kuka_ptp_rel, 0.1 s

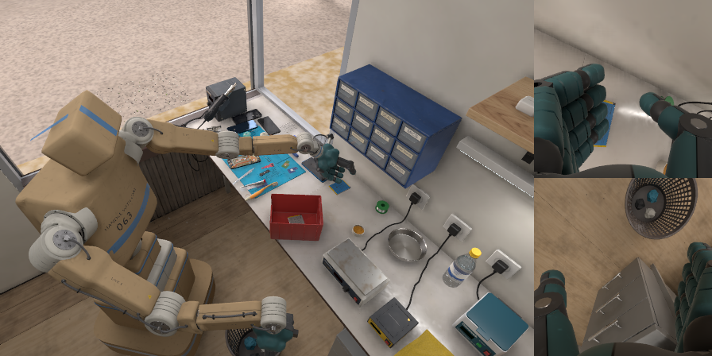R joints 51 14 62 16 -107 -82, 661 -242 1, 0 0 -100, 0 100 0, 156, tips 0 -96 181, 43 93 184, 14 93 184, -14 93 184, -43 93 184. L joints 56 36 35 -148 42 -36, 861 527 82, 75 13 -65, 64 -40 65, 45, tips 0 37 180, 43 -34 183, 14 -34 183, -14 -34 183, -43 -34 183. Torso joints 373. Camera 715 -584 1213, -13 66 -74, 98 19 -1

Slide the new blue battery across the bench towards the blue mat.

L: PTP_REL {A1 0.05, A2 -0.04, A3 -0.27, A4 0.08, A5 -0.20, A6 -0.15}
L: GRIP(45.0)
